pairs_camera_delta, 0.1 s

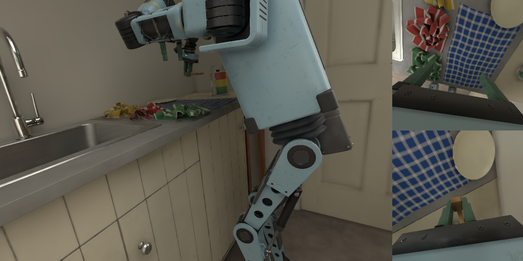R -52 -335 1211, -11 87 47, -72 -40 57, 21. L -107 -340 957, 12 96 26, 50 -29 82, 110. Base. Camera 1064, -12 -96 -26

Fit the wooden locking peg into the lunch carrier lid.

R: position x=+23 y=-5 z=-27 rotation rx=+4.4 ry=-2.1 rz=+3.7 grip=-9 | L: position x=+0 y=-1 z=+0 rotation rx=+0.0 ry=+0.0 rz=+0.1 | base forward=+0 left=+0 turn_left=+0.0
